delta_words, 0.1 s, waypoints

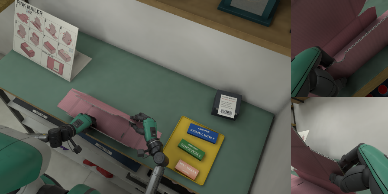R -44 1092 577, -68 47 56, 24 -58 78, 2, tips 23 38 124, 23 57 127, 4 54 125, -12 50 122, -27 51 109. L -237 1190 595, 25 92 29, -60 38 -71, 0, tips 17 -39 122, 19 -52 125, 7 -50 125, -12 -47 121, -28 -49 109. Base. Camera 1208, 1 84 54, 100 -1 0

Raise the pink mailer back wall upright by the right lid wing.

R right 7 up 14 away 23 tipnear 11 tipleft 8 open 26t495485500i499517497m500514500r500520500l500518500 L left 3 down 12 away 3 tipnear 4 ccw 1 tipleft 4t502475488i500518491m498511494r501503498l500500500 B500500500
